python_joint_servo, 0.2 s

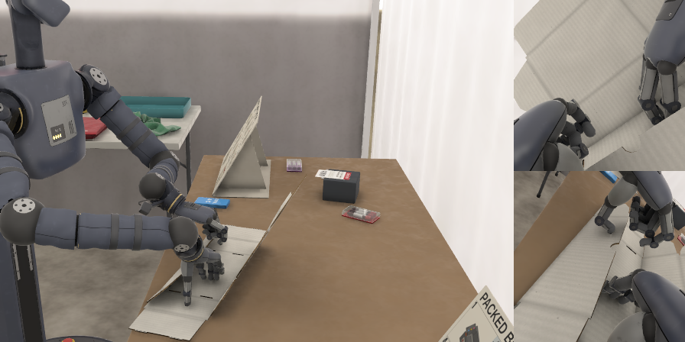R joints 58 38 -70 72 103 -64 -70, 561 -164 795, 1 2 -100, 1 100 3, 96, tips 15 -12 123, 21 106 124, 3 108 125, -13 107 122, -28 104 102. L joints 39 14 -70 101 -12 -82 71, 545 -21 829, 34 0 -94, -94 0 -34, 28, tips 16 -17 106, 16 -78 107, 6 -44 75, -10 -40 66, -22 -39 60. Torso joints 677. Base. Camera 1026 -1304 1516, -26 91 -33, 96 27 1
right.servo_j([1.013, 0.668, -1.226, 1.253, 1.795, -1.109, -1.223])
right.gripper.move(0.096)
right.move_thumb(0.015, -0.012, 0.123)
right.move_index(0.021, 0.106, 0.124)
right.move_middle(0.003, 0.108, 0.125)
right.move_ring(-0.013, 0.107, 0.122)
right.move_little(-0.028, 0.104, 0.102)
left.servo_j([0.688, 0.236, -1.220, 1.762, -0.210, -1.439, 1.246])
left.gripper.move(0.028)
left.move_thumb(0.016, -0.017, 0.106)
left.move_index(0.016, -0.078, 0.107)
left.move_middle(0.006, -0.044, 0.075)
left.move_ring(-0.010, -0.040, 0.066)
left.move_little(-0.022, -0.039, 0.060)
torso.move(0.677)
base.move(0.000, 0.000, 0.000)

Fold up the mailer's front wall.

right.servo_j([1.012, 0.648, -1.247, 1.228, 1.773, -1.113, -1.216])
right.move_thumb(0.016, -0.009, 0.124)
right.move_middle(0.004, 0.109, 0.127)
left.servo_j([0.678, 0.242, -1.219, 1.813, -0.215, -1.481, 1.237])
left.move_thumb(0.017, -0.018, 0.106)
left.move_index(0.015, -0.077, 0.107)
left.move_little(-0.021, -0.039, 0.060)
torso.move(0.676)
